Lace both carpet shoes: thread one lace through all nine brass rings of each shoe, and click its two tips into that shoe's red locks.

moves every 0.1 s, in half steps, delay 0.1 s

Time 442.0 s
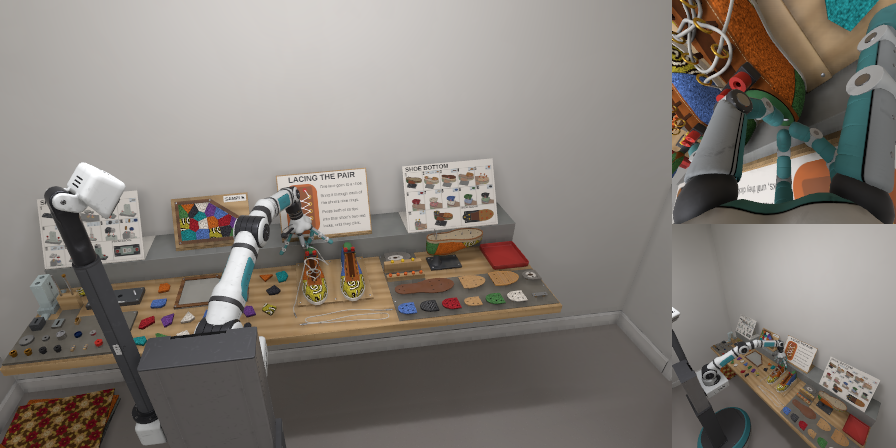C532 R461771640514599501501499600013t500485633i611464631m509511632r491512633l389464631e430689541

R516498494511502538500
R518496493511500538500
R516496492511500538500
R516496492509500536500
R515498493508498535500
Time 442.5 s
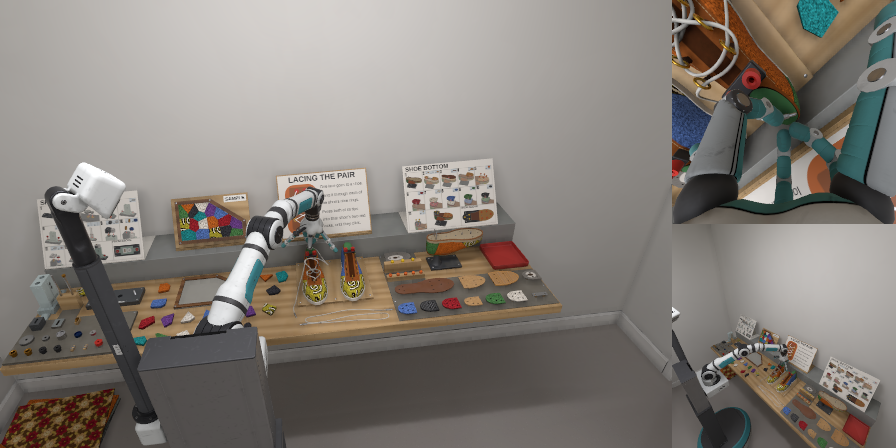C532 R464771639483598510504491599013t500485633i612463629m509511632r491512633l389464631e439689538

R513498494507498530500
R509496495505498522500
R503498497505498512500
R500498497
hold
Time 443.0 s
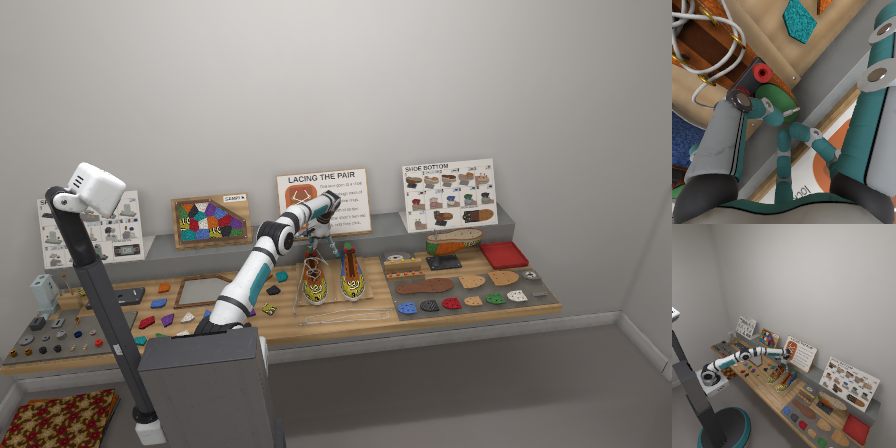C532 R466771638464592514504486599013t500485633i612463629m509511632r491512633l389464631e447694538

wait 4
R497496500
hold
R497498497
hold
hold
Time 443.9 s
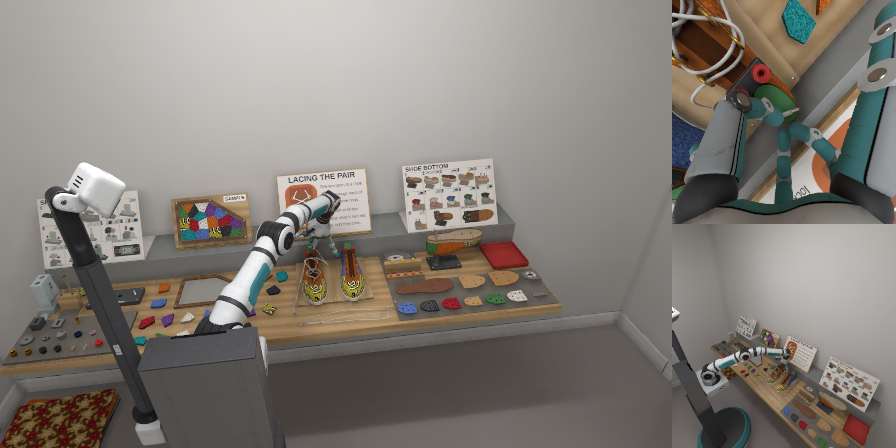C532 R465771638464592514504486599013t500485633i612463629m509511632r491512633l389464631e447694538

R499488498499502498500
R499478498496506495500
R500478497494510492500
R500486497491514492500
R500492497490516490500
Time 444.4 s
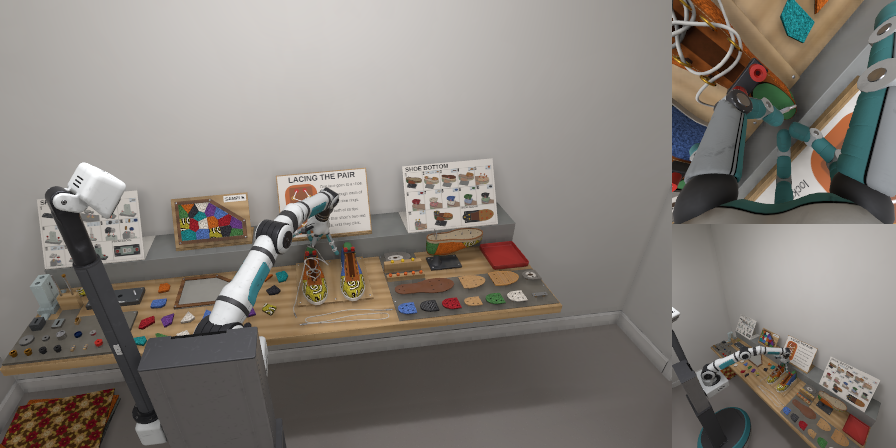C532 R466768638467594513508489599013t500485633i612463629m509511632r491512633l389464631e446693538

R499492496490516488500
R499490496490518485500
R499490496491518486500
R500492497491516489500
R502494499493514488500
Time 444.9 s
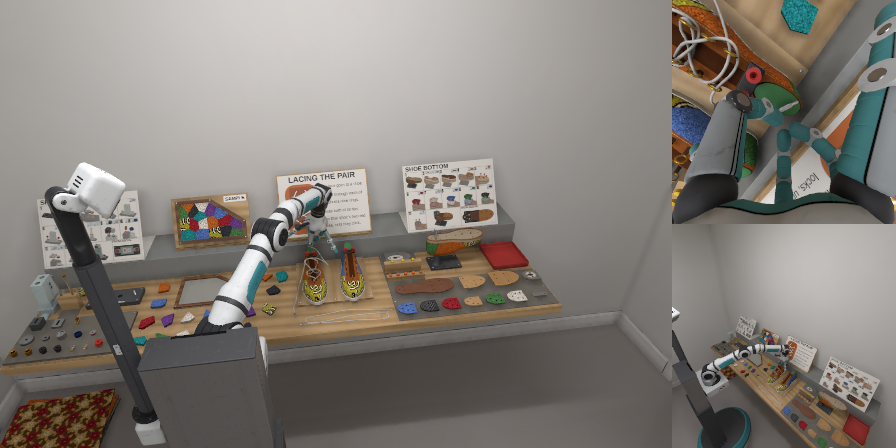C532 R466766638480598508524497597013t500485633i612463629m509511632r491512633l389464631e442691538

R500508497495510491500
R499516496496506495500
R500524497497504497500
R499524498
R499516496
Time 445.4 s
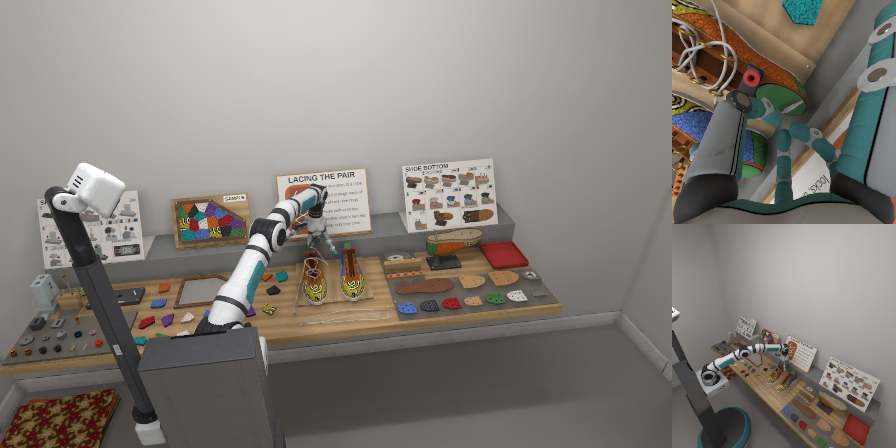C532 R467770638486599505531499595013t500485633i612463629m509511632r491512633l389464631e441693539

R500504497
hold
hold
hold
R490500500
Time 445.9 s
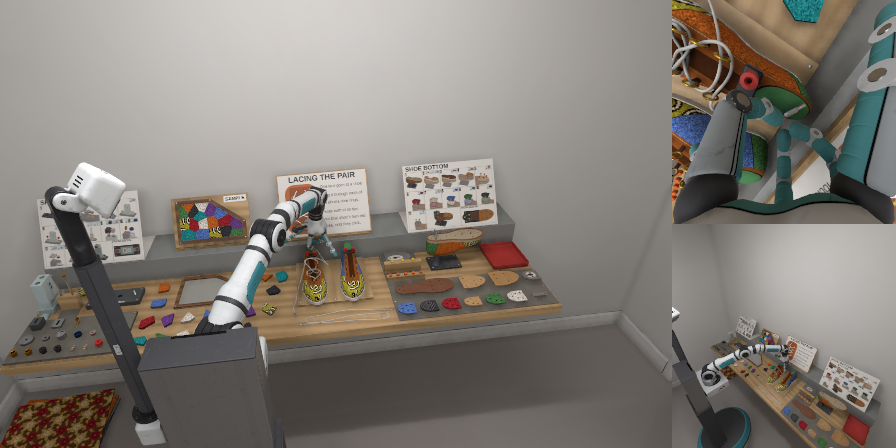C532 R467771638487599505531499595013t500485633i612463629m509511632r491512633l389464631e441693540

R483504504501498502500
R484510506
R488512505
R493512501
R496512498
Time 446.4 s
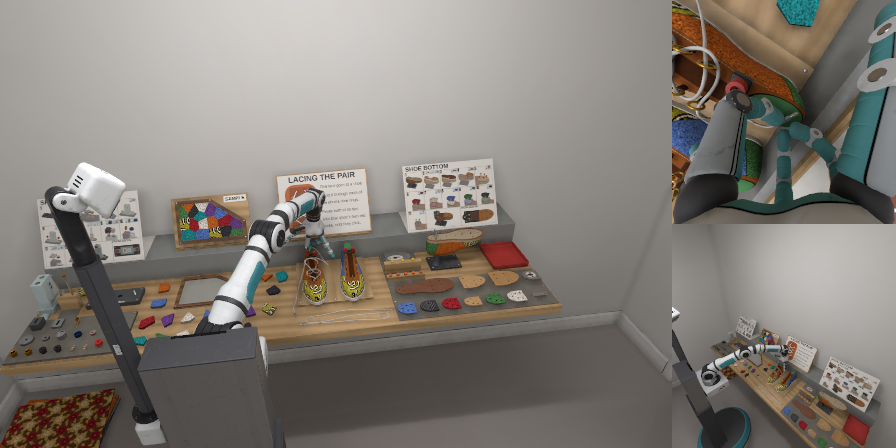C532 R464774639486599506530499595013t500485633i612463629m509511632r491512633l389464631e440694541

hold
hold
Rt500501501m499499501r501498500l498499498
Rt500504501m497497501r503496500
Rm497496500r503496500
Rt500504501m496496500r503496500
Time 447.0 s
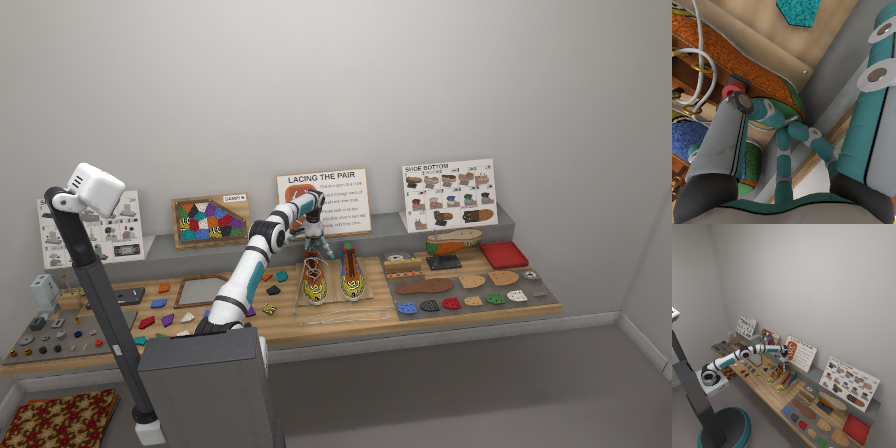C532 R463775639486599506530499595006t500490632i612463629m507509633r493509633l388463630e440695541

Rt500504501m496495500r504495500
Rt500500501m499499499r502499499
Rt500501498i499501501m498498496r503498496l501500501
Rt500503496i495502504m497497495r503497495l504501503
Ri494502505l506502505
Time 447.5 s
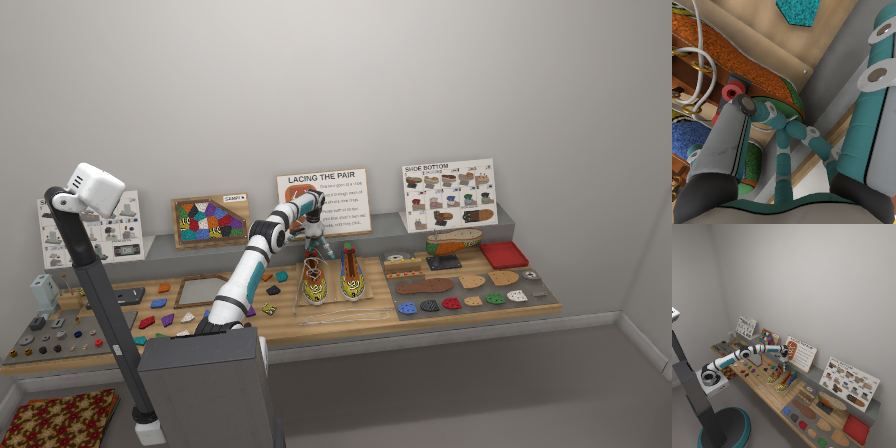C532 R463775639486599506530499595004t500491632i611464631m507508633r493508633l389464631e440695541

R500492497t500503498i494502505l506502505
R500482497t500504498i494502504m496496497r504496497l506502505
R500472497i494502505l506502505
R500470497i494502504l506502504
R499472498i494502504m496496496r504496496l506502504
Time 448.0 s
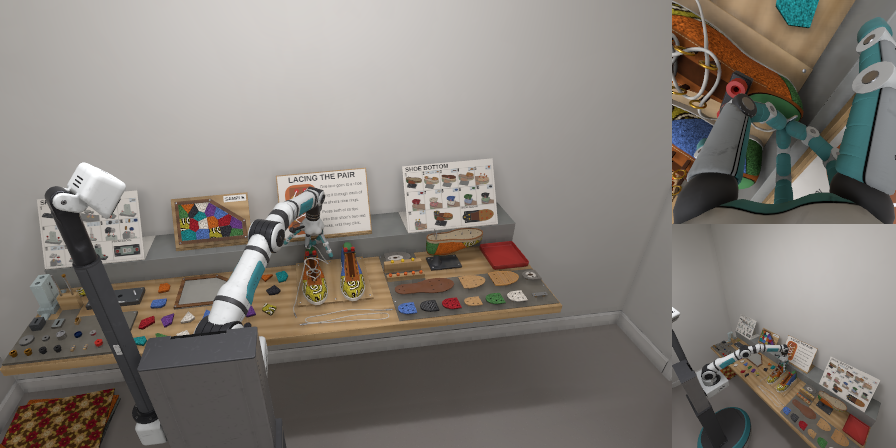C532 R464771639486599506530499595004t500491632i602467638m507507634r493508634l398467638e440693540

R499476498i493502504l506502504
Ri494502504l506502504
R499494496i495502503l505502503
R499498496i495502503
Ri495502503l502501501
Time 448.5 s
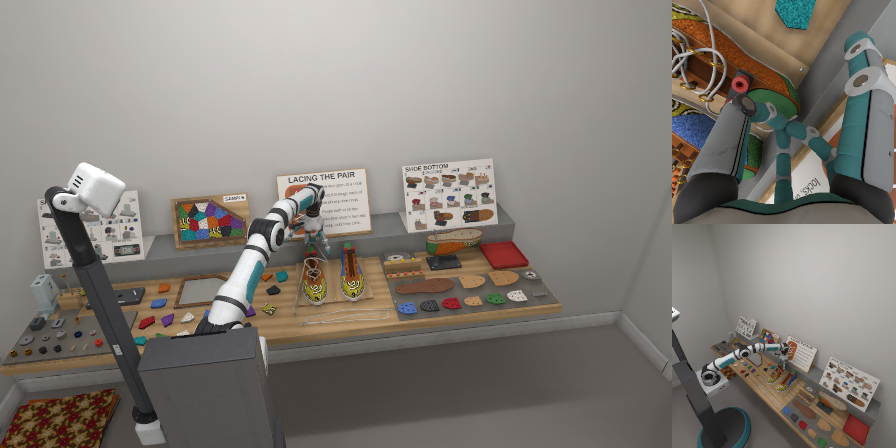C532 R463768639486599506530499595004t500491632i593470643m507507634r493508634l406469643e439692540

R500496497i496501502l502501501
R503488497502500499500
R506480498502500496500
R512482495501500494500l502501501
R518488493499502493500
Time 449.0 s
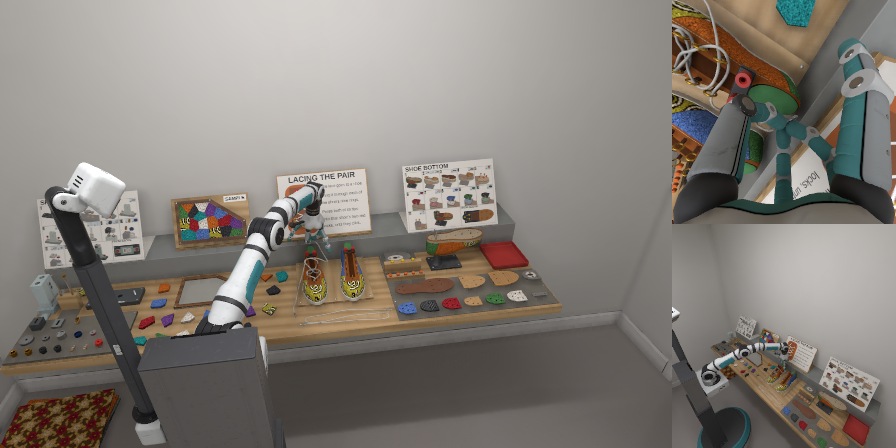C532 R465766639488599506530498595004t500491632i589471645m507507634r493508634l408470644e439691539

R521490493501502492500
R521492493502502490500
R519494495500502490500
R515498496501502492500
R500508503501502494500
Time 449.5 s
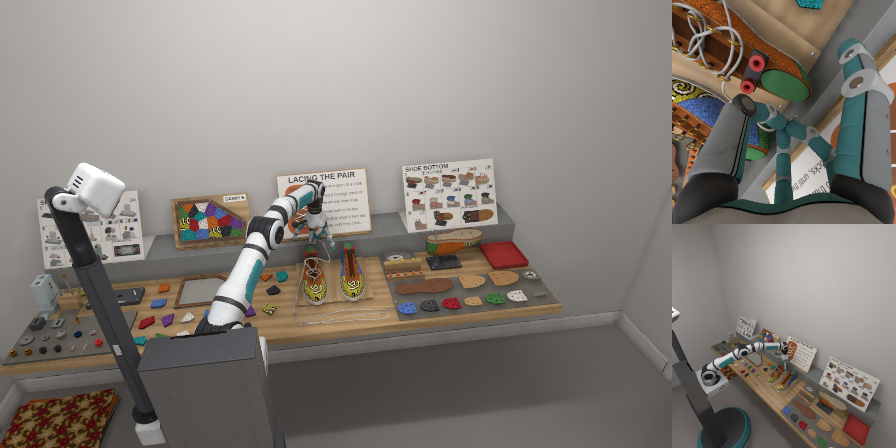C532 R470764638496600506532495595004t500491632i589471645m507507634r493508634l409471645e439689538

R485520507
R475530508
R473532505
R475530498
R478526495
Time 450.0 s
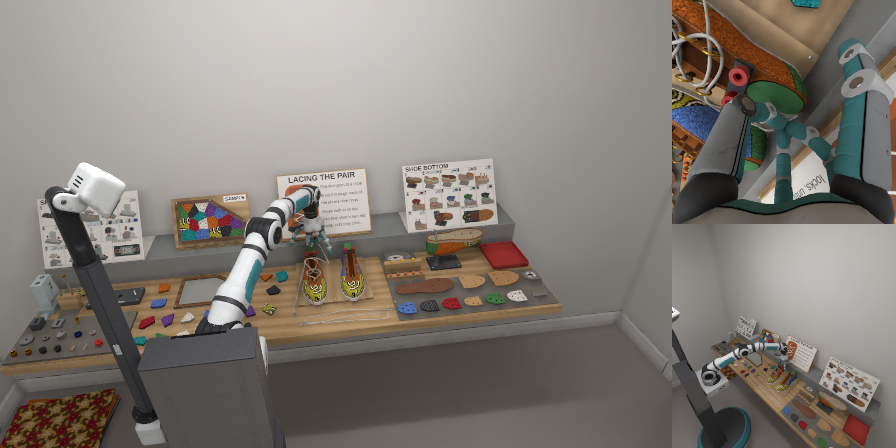C532 R465772640497600506532495595004t500491632i589471645m507507634r493508634l409471645e437691540

R481518495
R485510497t500503498m497497497r503497497l501500500
R492504496t500501499m499499499r501499499
Rt500499500m500501500r500501500l499500500
Rl499500500
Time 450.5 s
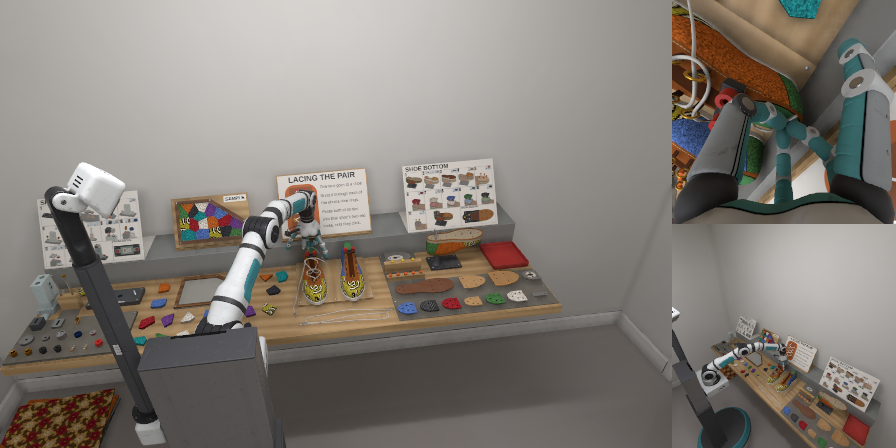C532 R462775640497600507532494595005t500490632i589471645m507508634r493508634l410471645e436690540

Rt500499500m501501500r499501500
Rt500498500r499501500
Rt500496500m502503500r498503500
Ri507498497m502503499l494498496
Ri513496492m501503499r499502499l488496492
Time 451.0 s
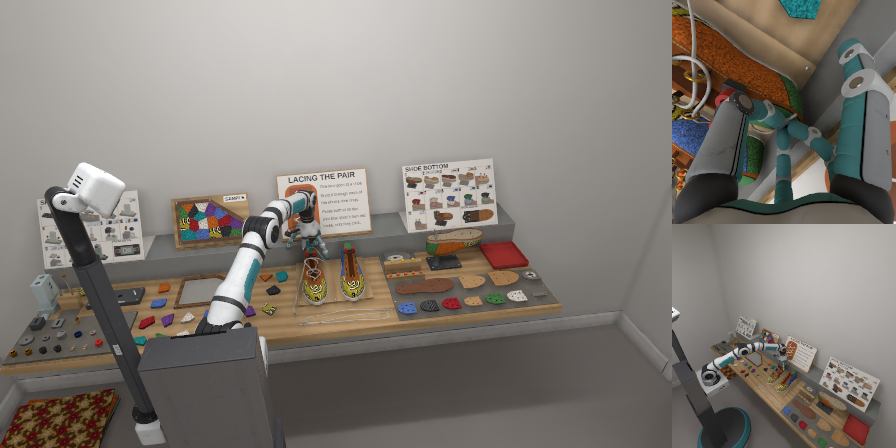C532 R462775640497600507532495595010t500487632i589471645m509510634r492510634l409471645e436690540

Ri513496492l484495489
R499496498i513496491l487496491
R500486497i512496491l491497493
R502478496m499500500l494498495
R503478495502494506500i505498495l495498496
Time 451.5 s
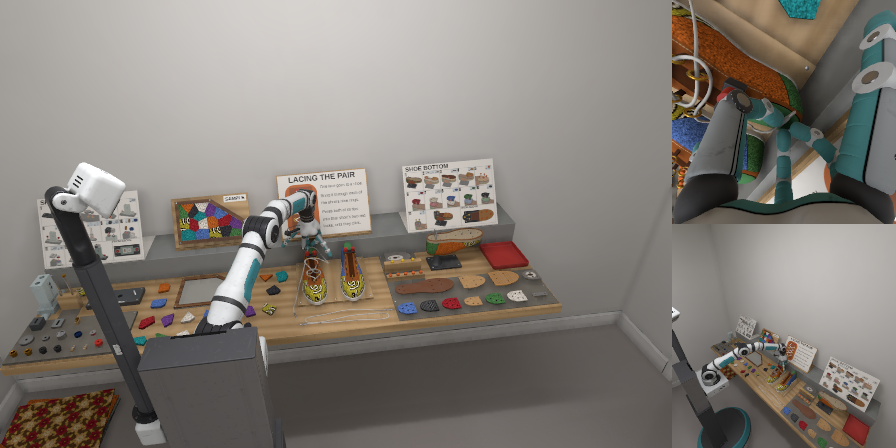C532 R462773640497600507532495595013t500486632i609465633m509512633r491512633l391465633e435689540

R505484496505488512500
R509490495508482519500
R512496493510476525500
R515498493513472528500
R513498494513472528500
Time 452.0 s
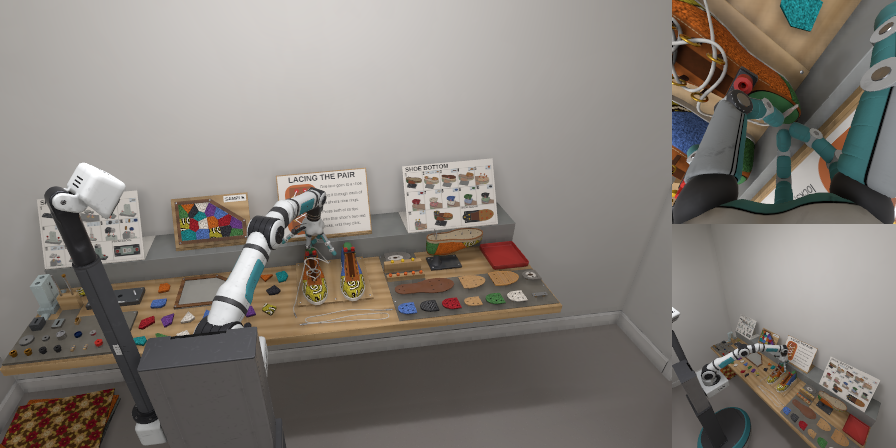C532 R464771639481597511518492598013t500486632i612464629m508512633r491512633l387463629e440689538

R511498494512478524500
R508498494510484518500
hold
R500498497503496503500
hold
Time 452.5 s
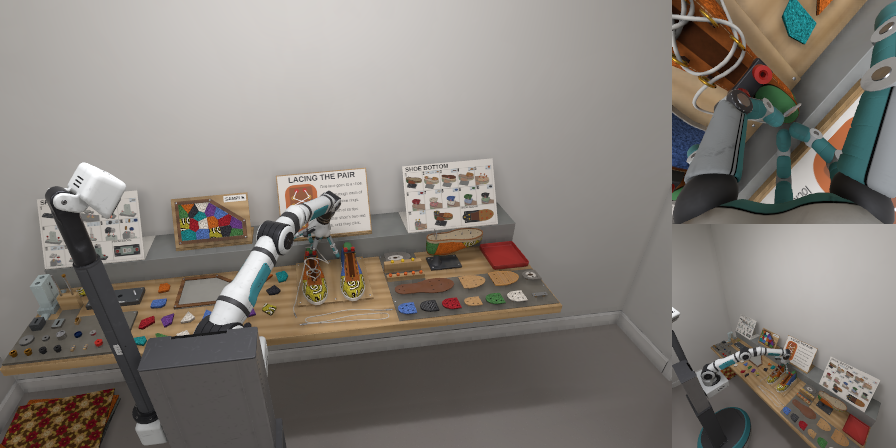C532 R466771638464592515505486599013t500486632i612464629m508512633r491512633l387463629e447694538

hold
hold
R490500500
R480504504501498502500
R477508504503498503500
R486510501
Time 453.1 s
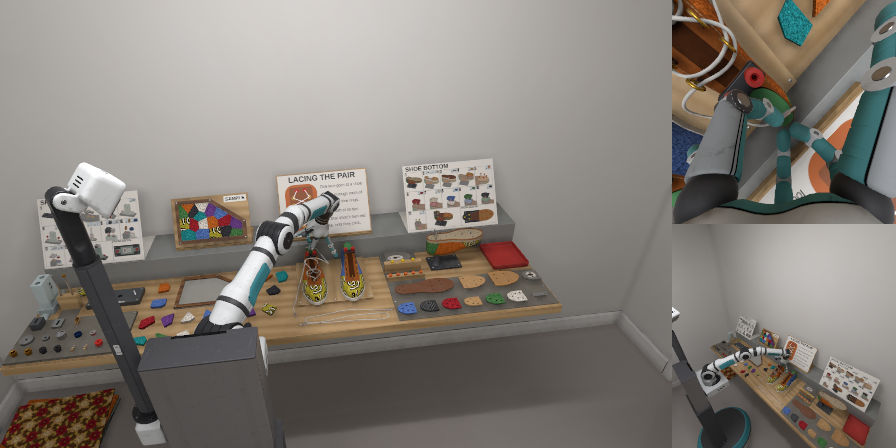C532 R462772639462591515503485599013t500486632i612464629m508512633r491512633l387463629e446694538

R492510499
R496512498
hold
hold
Rt500501501i501500500m499498500r501499500
Rt500504501m497495500r503496500
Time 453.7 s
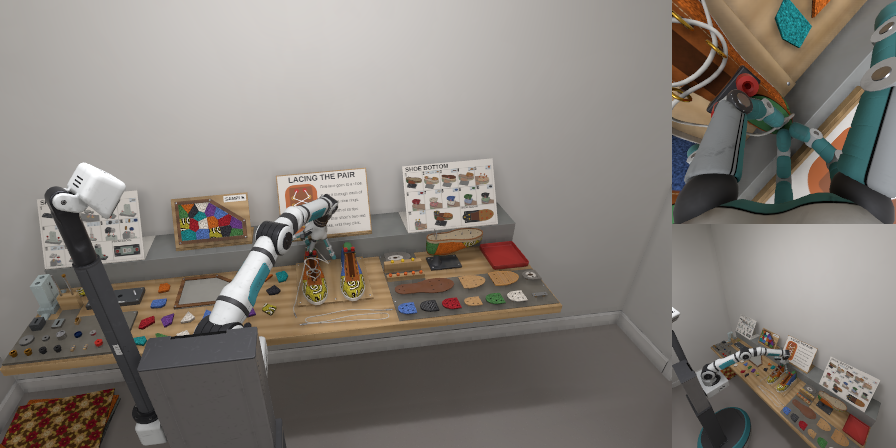C532 R461774639462591515503485599013t500486632i612464629m508512633r491512633l387463629e446695538

hold
Rt500504501m497495500r504496500
Rt500505500m496495500r504496499
Rt500505500m495495501r505495501
Rt500502498i499500501m497498497r502498497
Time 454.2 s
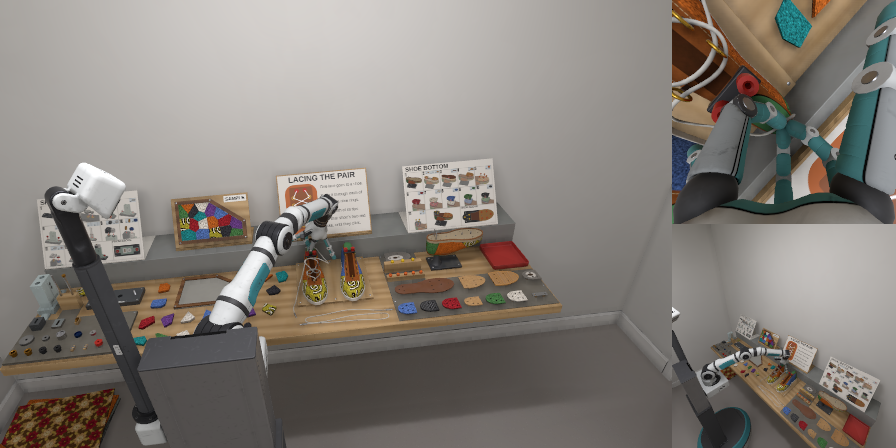C532 R462774639462591516503485599003t500491634i613463629m506507635r493508635l387463629e446695538

Rt500504495i496501503m496497494r503497495l503501503
Rt500504494i493502506l507502506
R500490497l507502506
R500480497i494502505m496498497l507502505
R500472497t500503497i494502505m497498498r503498497l506502505
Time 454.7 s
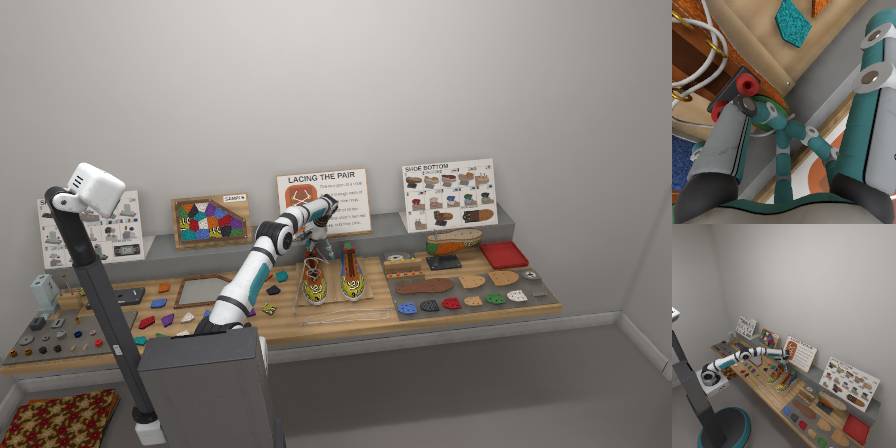C532 R462773640462591515503485599002t500491633i607465634m506506632r493507633l393465635e446694538

R497472497i494502505l506502504
R499472498l505502503
R499476498t500503498i499500500l501500501
R500486497i502499498l503501501
Rl502501501
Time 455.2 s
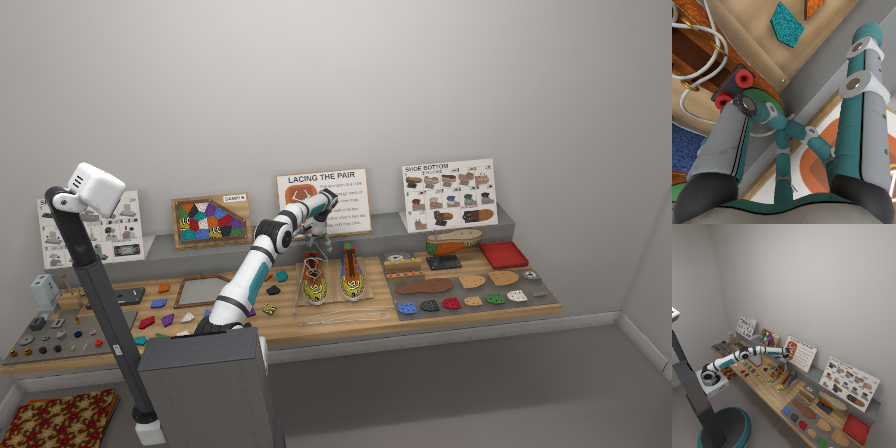C532 R462767640462591516503485599002t500491633i601467639m506506632r493507633l400468639e445692537

Rl501500500
Rl501500501
R497496497t500504497i505498496r504497497l501500500
R497486497t500508494m495495495r506494494l501500500
R499476496499500496500t500512489i504499497m492492491r508491490l502501501
R498476491497500487500i502500499m492491491r508490490l504501502
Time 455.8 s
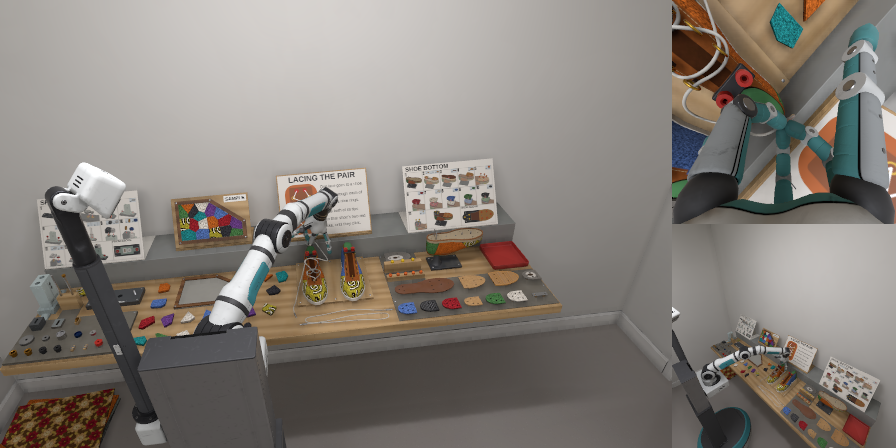C532 R462765639462591515503485599002t500491633i600467640m506506632r493508633l403468641e445691537

R495480488495500478500t500512489i501500499r509490490l505502503
R493484485493502467500i501500500l505502503
R493488482491502458500t500513488r509489489l504501502
R492488478489500449500t500515486i498501501m491491491r510488487
R494488477487498446500t500516484i499500501m491490490r511487486
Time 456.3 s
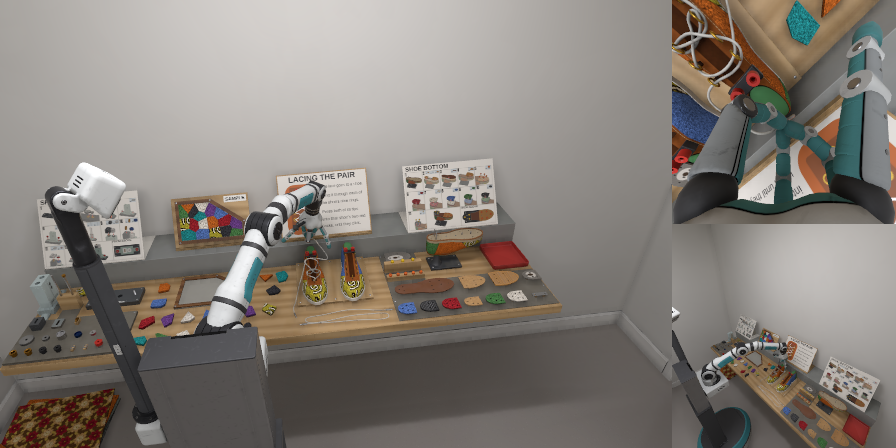C532 R462762636489599510501490600001t500491633i600468640m505504631r493507633l409470644e435680534

R493490479489498452500t500517483r511486485l501501501
R496492483491498461500
R497494487491498471500
R498494488492498478500t500516484m491492492r511487486l501500500
R498496488494496477500t500513488i501500499m493495495r509490489l502500500
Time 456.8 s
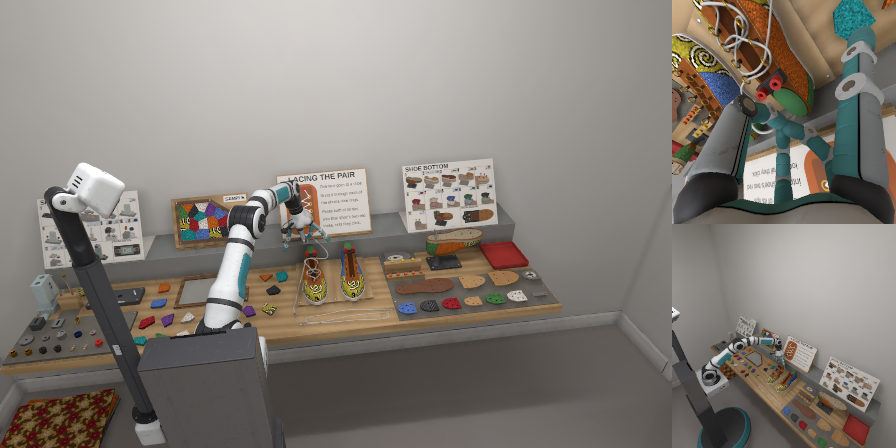C532 R461760631524597501497500600001t500491633i598468641m505504631r493507633l410471645e426676534

R497494484491494471500l501500500
R493494479488492461500t500513487
R493492479486492452500t500514486m493494494r509489488l499500500
R494492477485490450500
R495492478485488453500t500515484m492493493r510487486
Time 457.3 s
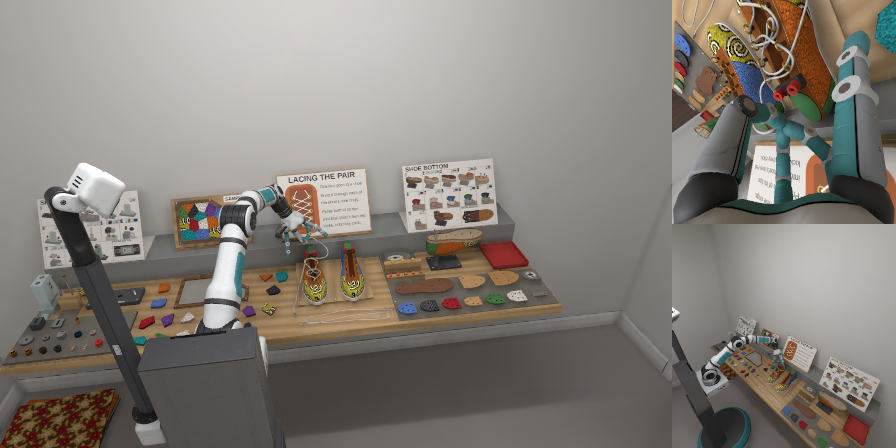C532 R461758627555583494492512599001t500491633i595469643m505504631r493507633l411471645e418675534

R497494481487490459500t500517483m491492492r511486485
R499500486490492469500t500517482r511486484
R500512490495494481500t500516483m492493493r511487485
R499522493497498490500t500513486m494496496r509489488l501500500
R501526494t500513487
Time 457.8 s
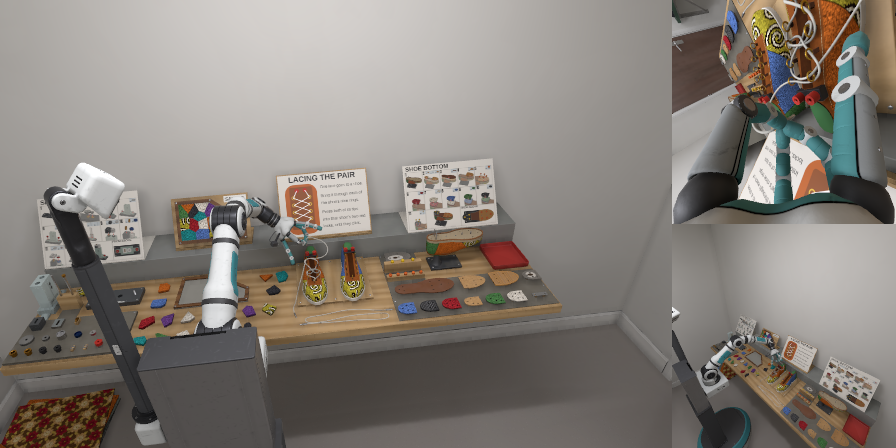C532 R461758624576564493490524597001t500491633i595469643m505504631r493507633l411471645e413676535

R500522497499500498500
R502512499m494496497l499500500
R502504499
hold
hold
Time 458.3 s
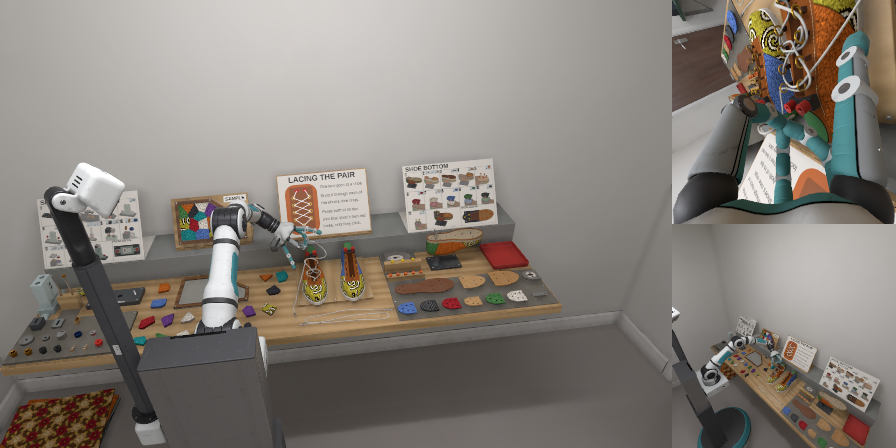C532 R461763623578562492490525596001t500491633i595469643m505504631r493507633l411471645e412679537

hold
hold
hold
R503498497t500514486m494497498
hold
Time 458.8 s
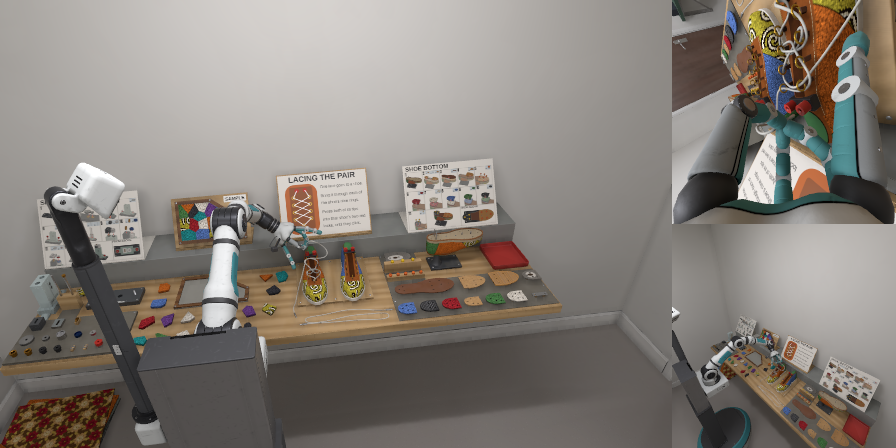C532 R461763623578562492490525596001t500491633i595469643m505504631r493507633l411471645e413679537

hold
R502498499
hold
hold
R500504497500498500500
R497508497
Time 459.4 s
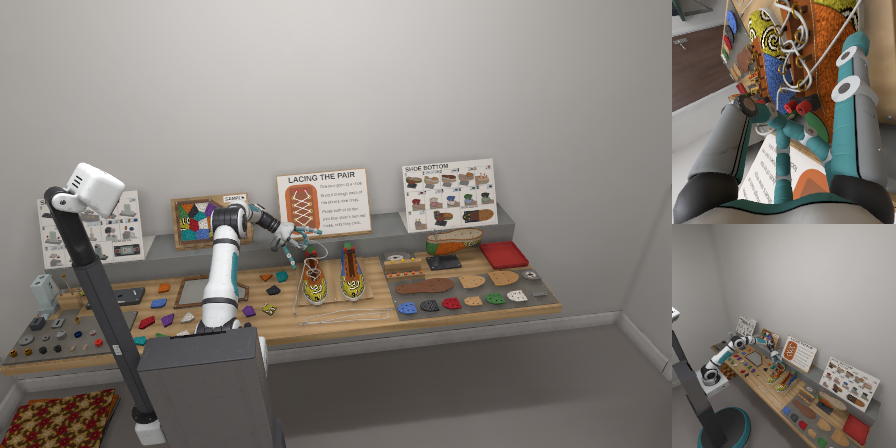C532 R461763623578562492490525596001t500492633i595469643m505505631r493507634l411471645e413679537

R499510498498498501500m495497498r509488487
R499510498
R500508497
R500506497
Rt500514485m495498499r509490489
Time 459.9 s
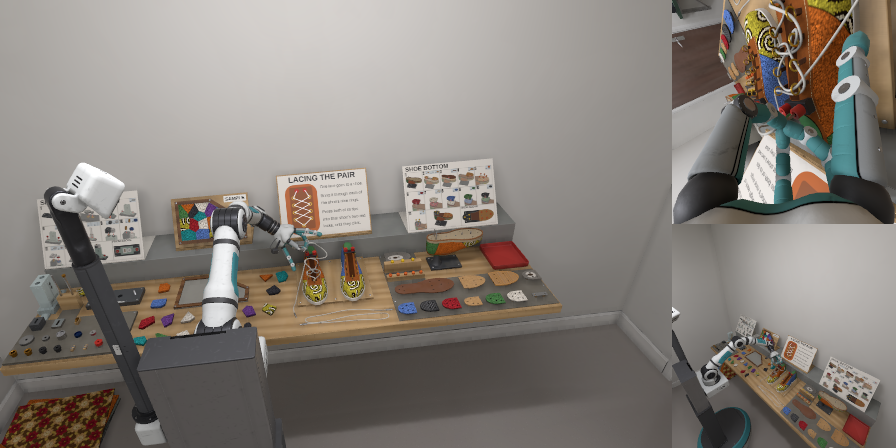C532 R461766623578563492489526596001t500492633i595469643m505505631r493507634l411471645e412679537

Rt500515484m495497498
Rt500516482m494496497r510488487
Rt500517481m493494496r511487485
Rt500518480m493494495r512486484
hold
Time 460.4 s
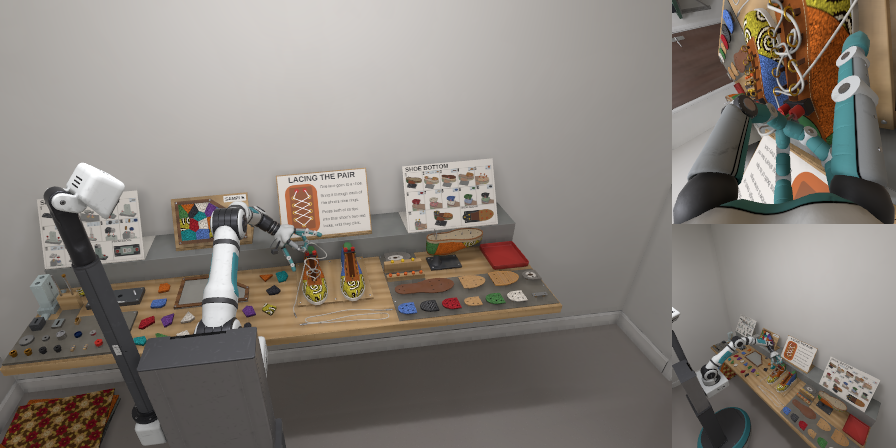C532 R460766623578563492489525596001t500492633i595469643m505505631r493507634l411471645e412680537

hold
R503506497
R503508497
R502512496
R500512497
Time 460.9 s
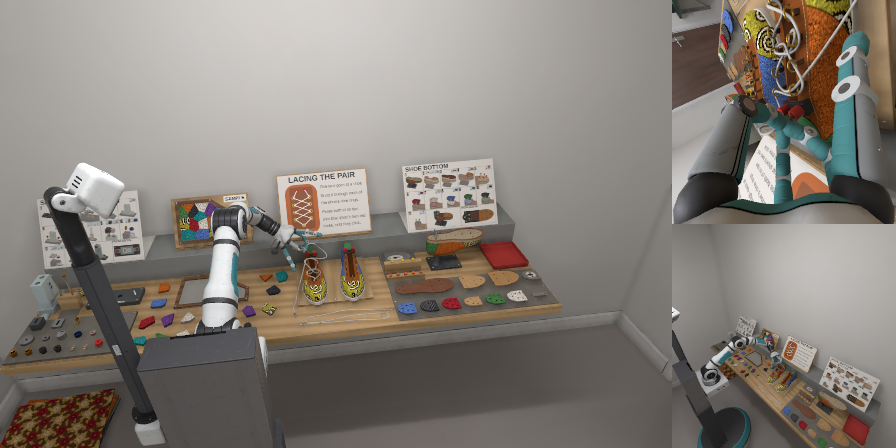C532 R461766623578563493489525596001t500492633i595469643m505505631r493507634l411471645e412680538

R502514499
R503516497t499518479m493494496
R502520496
R503514497
R503514497
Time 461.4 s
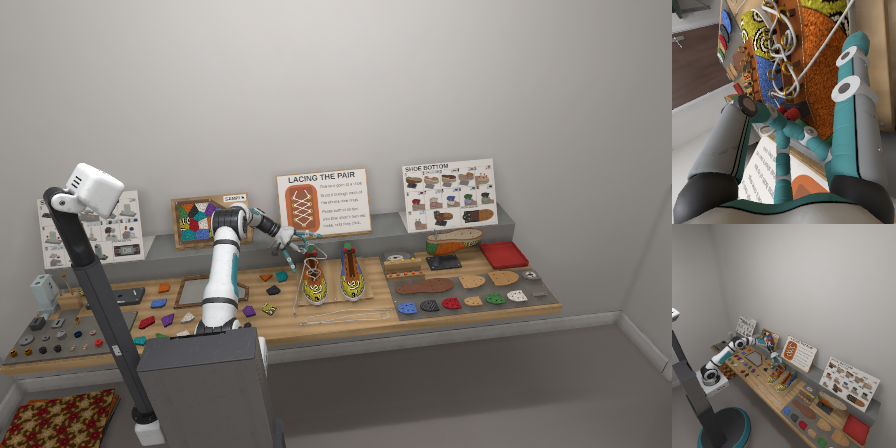C532 R461768624578562493489525596001t500492633i595469643m505505631r493507634l411471645e412681538

Rm494494497
hold
Rt500517485m490488488
hold
hold
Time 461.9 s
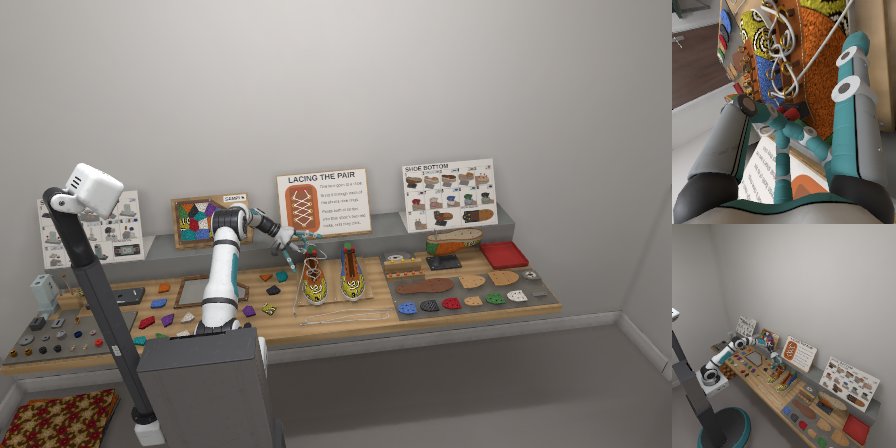C532 R460768624578562493489525596000t500491633i595469643m503504630r492506633l411471645e412681539

hold
R502510496
hold
R502506496
R502502496
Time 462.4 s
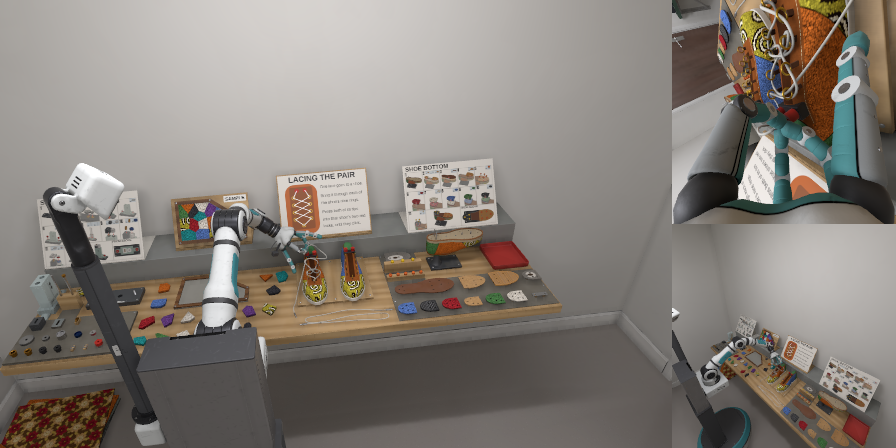C532 R461769624578562492489525596000t500491634i595469643m503503630r492506633l411471645e412681538

R503500497
R503498497t500514487i504499497m494492492r510490489
Rt500505496i501500499m498497498r504496497
Rt500499500i501500500m500501500r499500500
Rr499501500
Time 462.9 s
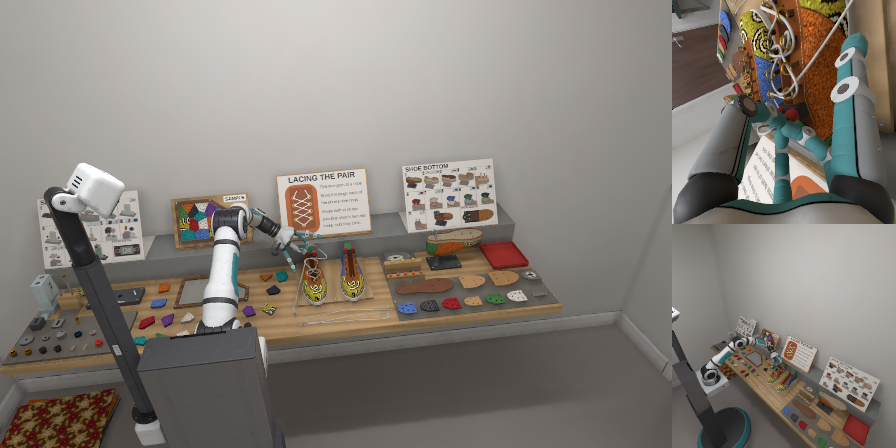C532 R461768624578563492489526596000t500491634i593470645m504503631r492506633l411471645e412681538

Rt500499500i503499498m500502500l498499499
Rt500496499i509497494m503505500r499504499l488496493
Rt500494499i509497494m505508501r499506499l485495491
R500498497i513495490l485495490
Ri508497494m503505502r500503500l488496491
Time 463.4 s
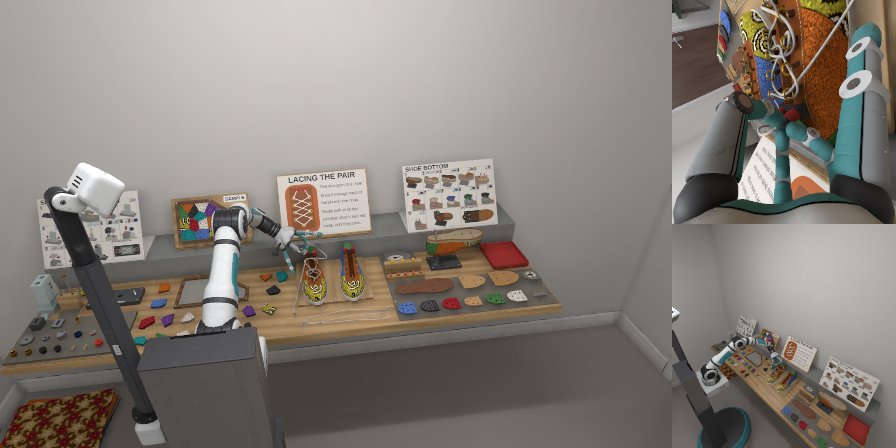C532 R461768623578563492489526596013t500485633i604467637m508510631r490512632l397467637e413681538

Rl491497493
Ri505499496l494498495
R493492498i505498495l497499497
R486482499
R482470500i503499497l497499497
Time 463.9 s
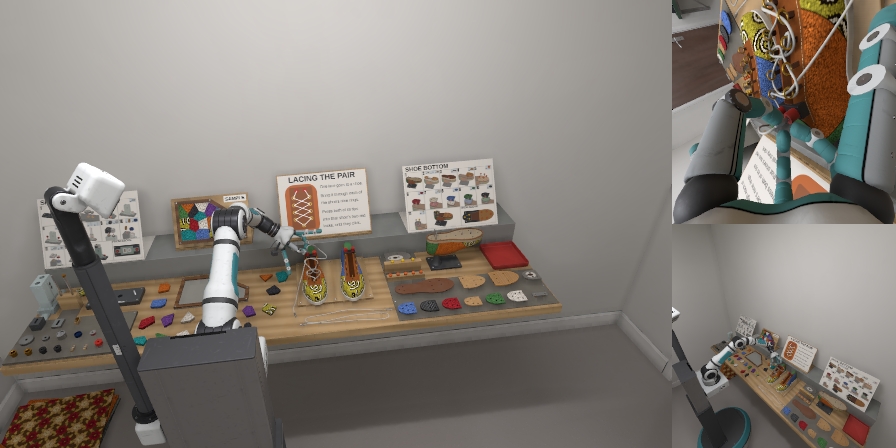C532 R459767623578563492489526596016t500484633i610464632m510512632r490513632l390464632e412680538

R482462500l496499496
R486462501
R490470500l497499497
R496484498
hold
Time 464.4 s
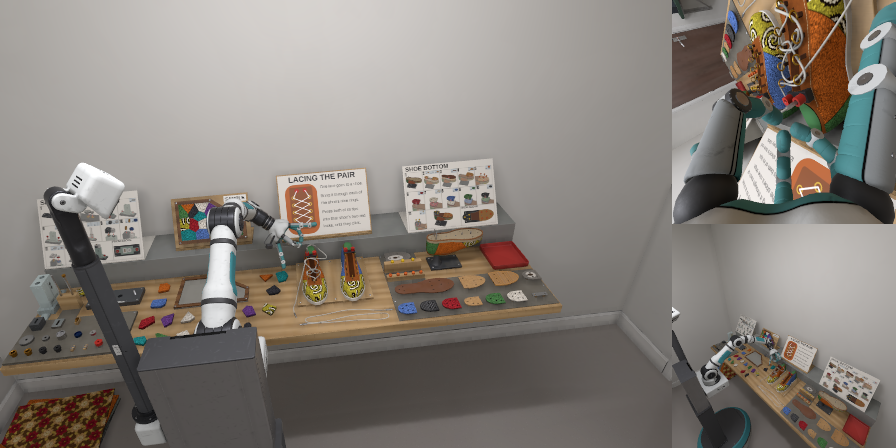C532 R455759624578563492489525596016t500484633i611464631m510512632r490513632l389464631e410677536

R502498499
R502498499
hold
hold
R497486497t500501499i501500499m499500500r501500500l499499498
R493472498t500503498i500500499m498498499r502498499l500500499
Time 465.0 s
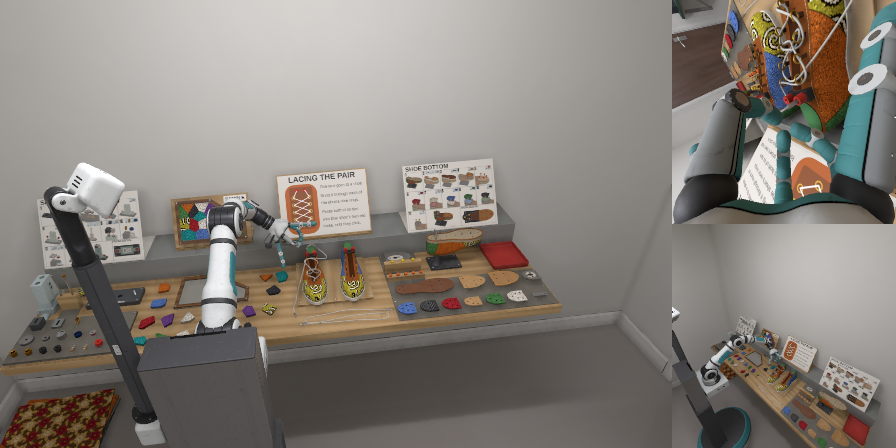C532 R455759624578563492489526596016t500484633i611464631m510512632r490513632l389464631e410677536

R489458499503500500500t500501500i501499498m499500500r501500500l498499498
R486452499506500501500t500502499i501499499m499498499r501498499l498499498
R487456497506500501500t500500501i504499496m500500501r500500501l496499496
R489466493507504502500i504499496l496499496
R496486485507508505500t500499501i504499496
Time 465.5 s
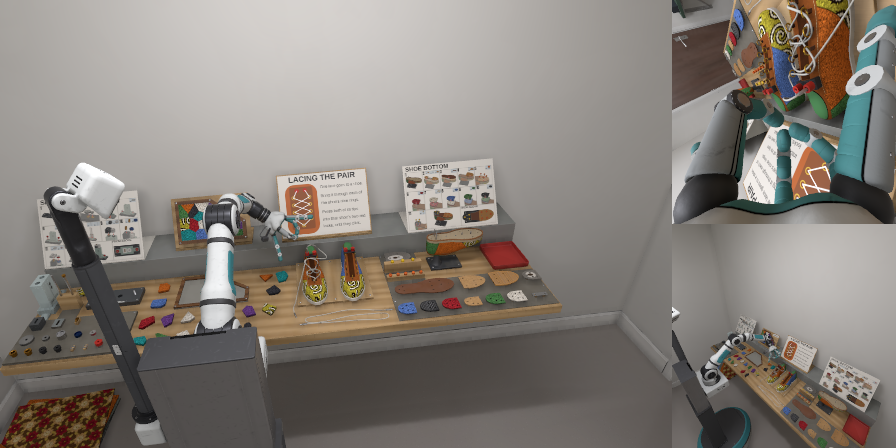C532 R452748624577563494489522597012t500486632i610464632m508511632r492511632l390464632e409672532

R500502474509514508500l497499498
R502522459519522513500
R503536448527530517500l498499498
R505548434535538523500
R506556422540546526500
